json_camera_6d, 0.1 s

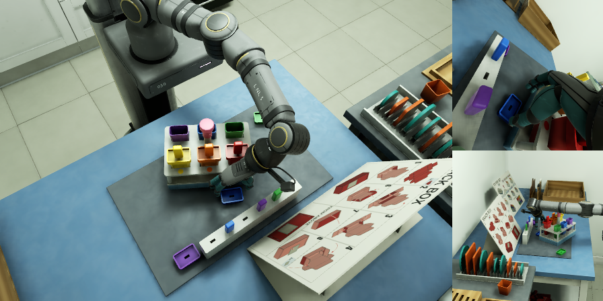R 16 94 770, -3 49 87, -99 13 -10, 64, tips 12 1 105, 18 78 105, 3 78 106. Base. Camera 785, 2 -50 -87
{"arm": {"position": [0.016, 0.094, 0.770], "rotation": [0.167, 0.859, -0.484, -0.986, 0.132, -0.105], "gripper": 0.064, "thumb": [0.012, 0.001, 0.105], "index": [0.018, 0.078, 0.105], "middle": [0.003, 0.078, 0.106]}, "base": [0.000, 0.000, 0.000]}

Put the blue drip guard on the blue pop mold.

{"arm": {"position": [0.016, 0.110, 0.794], "rotation": [0.169, 0.857, -0.486, -0.985, 0.136, -0.104], "gripper": 0.064, "thumb": [0.012, 0.002, 0.105], "index": [0.018, 0.078, 0.105], "middle": [0.003, 0.078, 0.106]}, "base": [0.000, 0.000, 0.000]}
